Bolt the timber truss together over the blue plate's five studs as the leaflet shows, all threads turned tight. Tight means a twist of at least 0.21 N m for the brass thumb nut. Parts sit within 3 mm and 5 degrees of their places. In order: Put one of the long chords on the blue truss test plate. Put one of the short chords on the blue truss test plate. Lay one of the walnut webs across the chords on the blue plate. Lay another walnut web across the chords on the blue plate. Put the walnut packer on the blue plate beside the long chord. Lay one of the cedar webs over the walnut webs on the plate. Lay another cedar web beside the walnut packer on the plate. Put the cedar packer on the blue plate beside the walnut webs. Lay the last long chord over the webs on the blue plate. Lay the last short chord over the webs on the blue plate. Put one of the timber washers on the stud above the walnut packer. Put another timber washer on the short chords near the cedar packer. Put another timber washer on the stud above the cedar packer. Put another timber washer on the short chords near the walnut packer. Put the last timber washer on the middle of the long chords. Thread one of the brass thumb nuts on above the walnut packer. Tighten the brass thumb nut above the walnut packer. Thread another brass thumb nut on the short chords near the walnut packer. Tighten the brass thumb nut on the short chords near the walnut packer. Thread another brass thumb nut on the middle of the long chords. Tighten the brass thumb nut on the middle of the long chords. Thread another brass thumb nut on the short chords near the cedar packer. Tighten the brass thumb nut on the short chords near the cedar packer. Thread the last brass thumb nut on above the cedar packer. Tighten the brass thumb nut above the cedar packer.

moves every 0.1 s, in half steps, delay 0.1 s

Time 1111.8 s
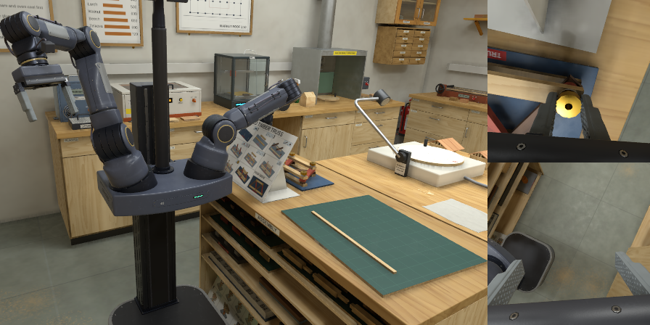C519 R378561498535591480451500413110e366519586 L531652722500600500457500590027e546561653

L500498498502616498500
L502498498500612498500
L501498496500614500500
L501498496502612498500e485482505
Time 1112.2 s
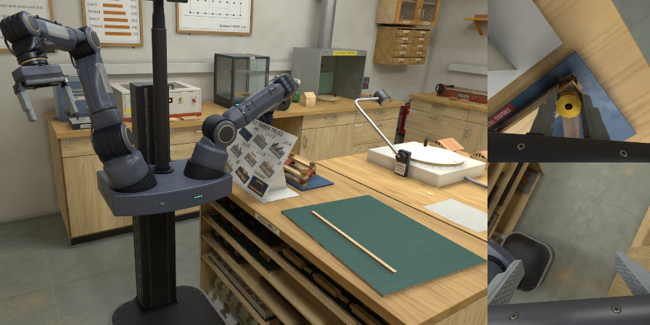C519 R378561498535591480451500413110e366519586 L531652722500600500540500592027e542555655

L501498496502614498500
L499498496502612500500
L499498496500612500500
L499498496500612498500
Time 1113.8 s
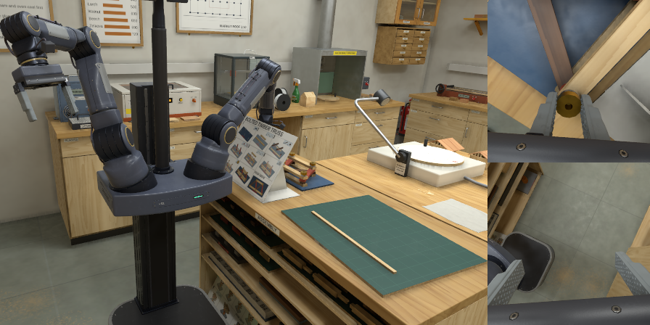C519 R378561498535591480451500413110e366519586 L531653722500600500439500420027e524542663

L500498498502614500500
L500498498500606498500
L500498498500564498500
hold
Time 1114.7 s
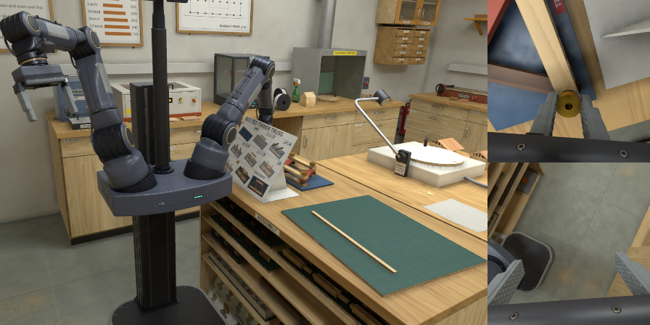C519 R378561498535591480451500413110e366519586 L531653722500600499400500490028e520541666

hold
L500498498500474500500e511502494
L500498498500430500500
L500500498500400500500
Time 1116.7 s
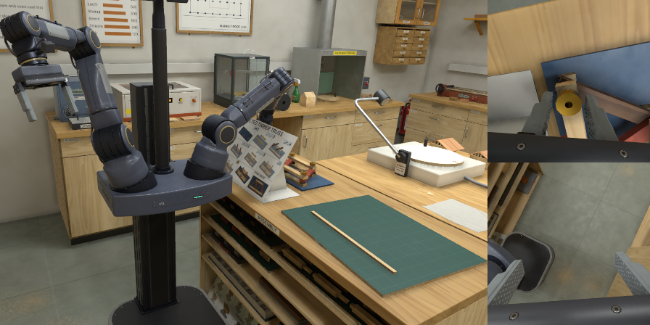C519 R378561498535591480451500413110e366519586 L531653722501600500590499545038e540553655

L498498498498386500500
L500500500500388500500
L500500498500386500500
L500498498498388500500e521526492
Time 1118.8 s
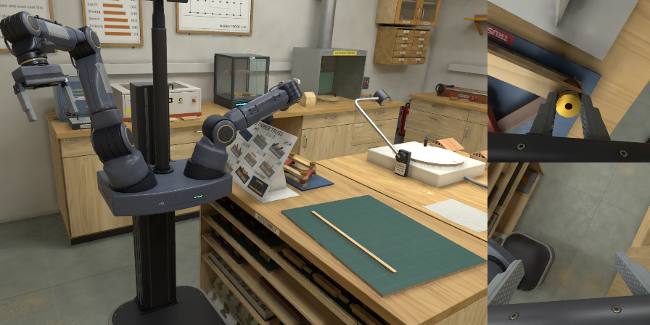C519 R378561498535591480451500413110e366519586 L531652722501600500423500564027e548563652

L500500498500570500500e495492503
L500500498500600500500
L500500498500610500500
L500500498500614500500
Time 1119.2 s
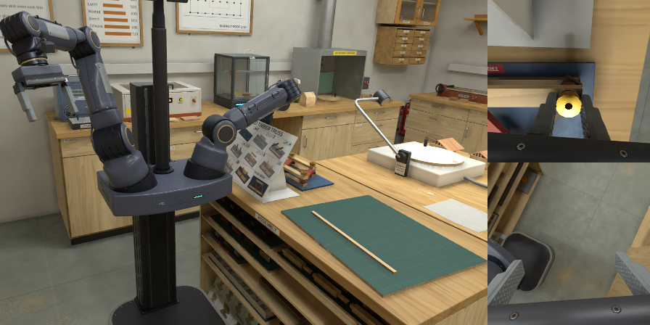C519 R378561498535591480451500413110e366519586 L531653722500600500478500598027e546560653

L499500496502610498500
L499500496502610498500
L499500496502612500500e485482507
L499500496502612500500
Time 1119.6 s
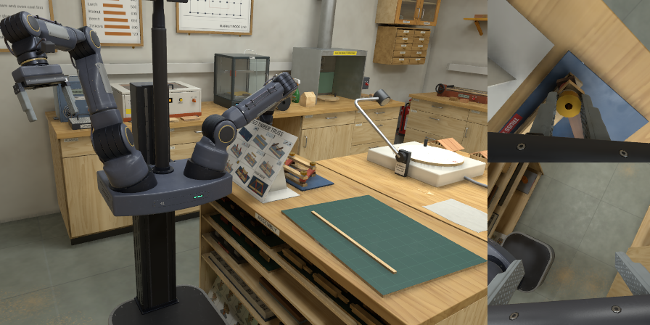C519 R378561498535591480451500413110e366519586 L531653722501600500558500582027e542555655

L499498496500610500500
L499498496500612500500
L499498496500610500500
L499498496502612498500
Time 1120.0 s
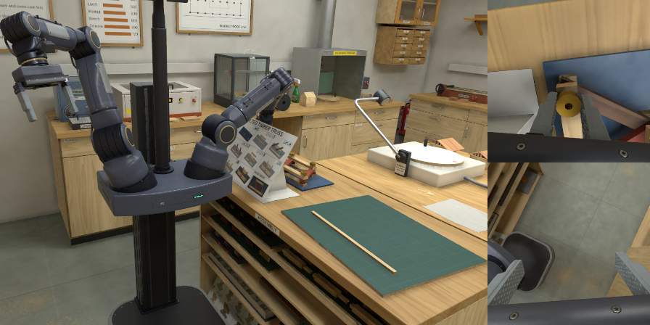C519 R378561498535591480451500413110e366519586 L531653722500600500599500513027e538551657

L499498496502614498500
L499498496500610500500
L499498496500612500500
L499498496500614500500
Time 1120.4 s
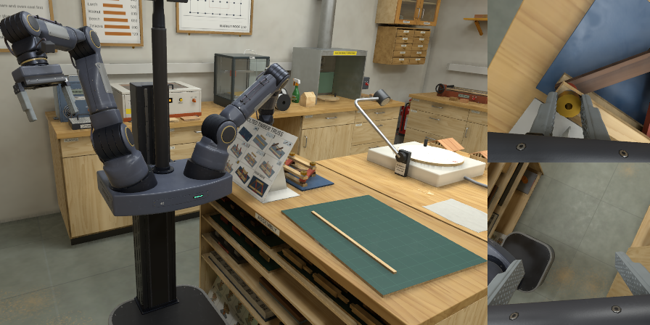C519 R378561498535591480451500413110e366519586 L531653722500600500576500435027e533547659

L499498496502614498500e483488507
L499498496502612498500
L499498496500612500500
L499498496500616500500
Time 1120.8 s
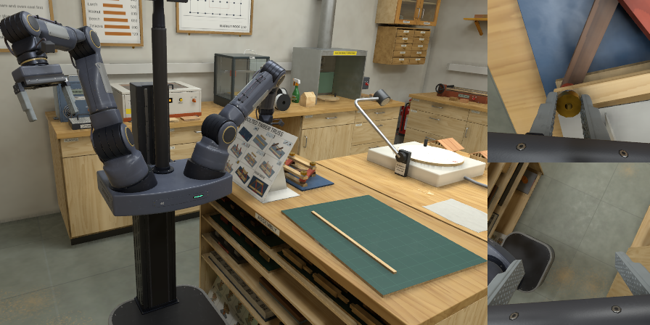C519 R378561498535591480451500413110e366519586 L531653722500600500502500400029e529545661

L499500496502614500500
L499500496502614500490
L499498496500614500490
L499498496500588500500
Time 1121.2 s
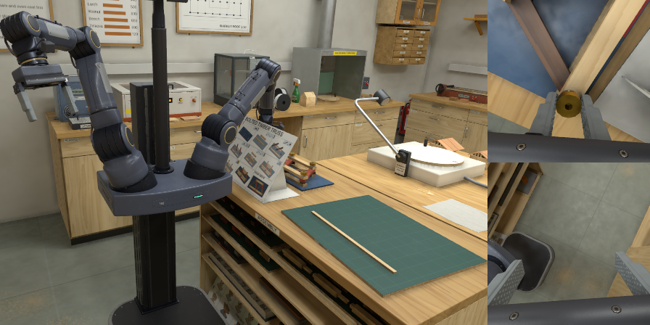C519 R378561498535591480451500413110e366519586 L531653722500600500426500432029e524543663

L498498498500544500500
L498498498500514500490
hold
hold
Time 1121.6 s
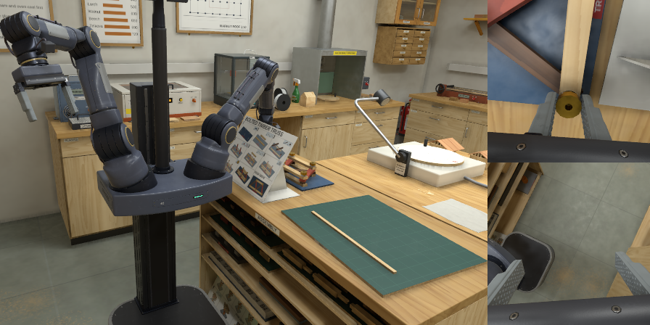C519 R378561498535591480451500413110e366519586 L531653722500600500415500447029e523542664

hold
hold
hold
L498498498500502500516
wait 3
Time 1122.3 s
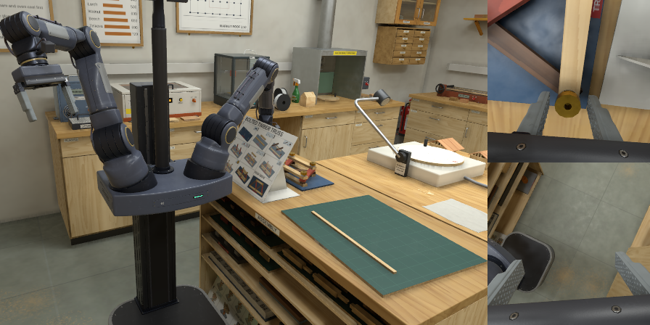C519 R378561498535591480451500413110e366519586 L531653722500600500415500448045e523542664

L500488498
L500470498
L502444500
L502418502
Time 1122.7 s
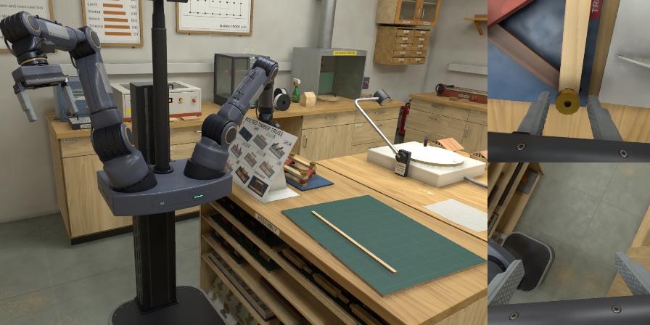C519 R378561498535591480451500413110e366519586 L531649722500600500415500448045e522539661

L507402505
L516394509
L521400512
L521408512
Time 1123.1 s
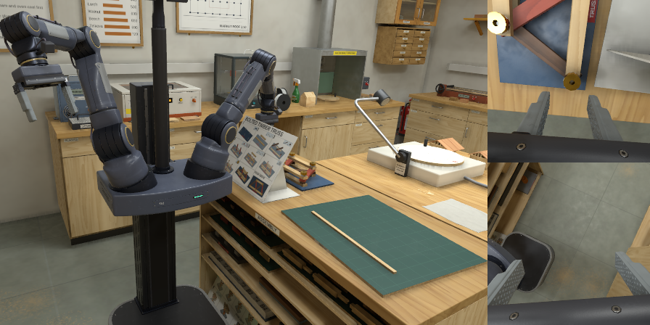C519 R378561498535591480451500413110e366519586 L534628724500600500415500448045e519532655

L518426511
L514446507
L507470503
L502488500
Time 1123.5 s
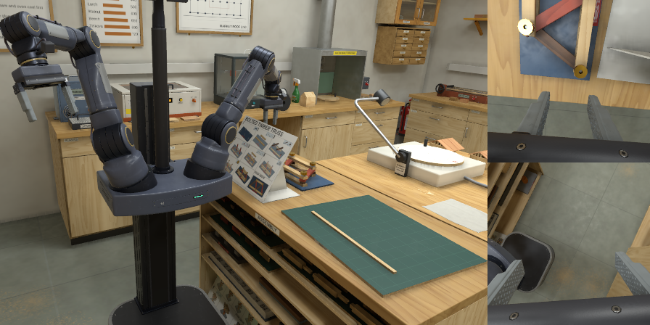C519 R378561498535591480451500413110e366519586 L537613726500600500415500448045e518531653

hold
hold
hold
hold
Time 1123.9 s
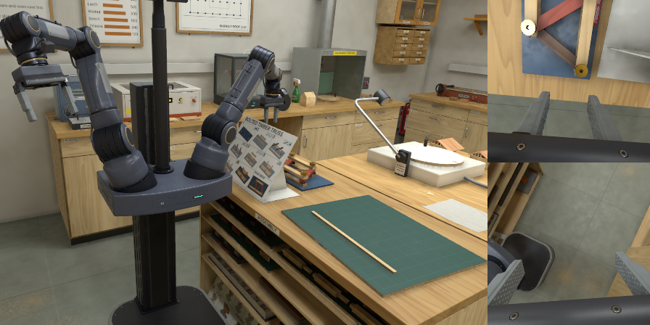C519 R378561498535591480451500413110e366519586 L537613726500600500415500448045e518531653

L500500500
hold
hold
hold
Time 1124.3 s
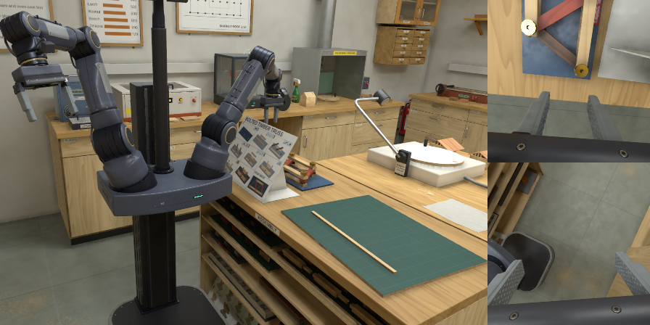C519 R378561498535591480451500413110e366519586 L538613726500600500415500448045e518531654

hold
hold
hold
hold
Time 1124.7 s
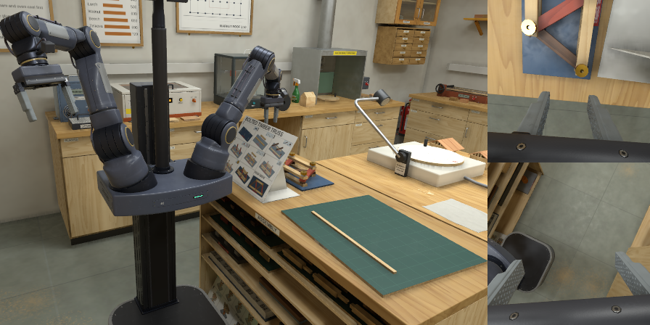C519 R378561498535591480451500413110e366519586 L538613726500600500415500448045e518531654

done
